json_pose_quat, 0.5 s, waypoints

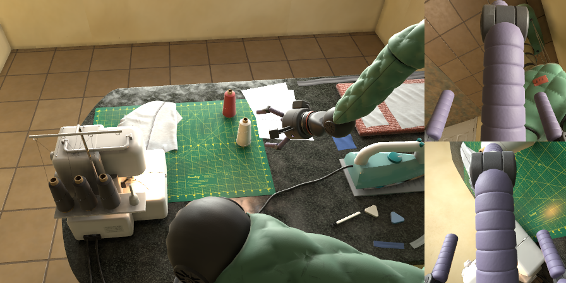R 347 -652 175, 53 -60 -59, -60 23 -77, 102. L 571 -20 426, 0 0 -100, 0 -100 0, 102. Camera 586 143 971, -6 -68 -73, -100 9 0
{"right": {"position": [0.347, -0.652, 0.175], "rotation": [0.095, -0.437, 0.778, -0.442], "gripper": 0.102}, "left": {"position": [0.571, -0.020, 0.426], "rotation": [0.001, -1.000, 0.000, 0.001], "gripper": 0.102}}

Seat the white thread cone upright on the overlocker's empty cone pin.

{"right": {"position": [0.364, -0.709, 0.130], "rotation": [0.200, -0.274, 0.762, -0.552]}, "left": {"position": [0.571, -0.020, 0.427]}}
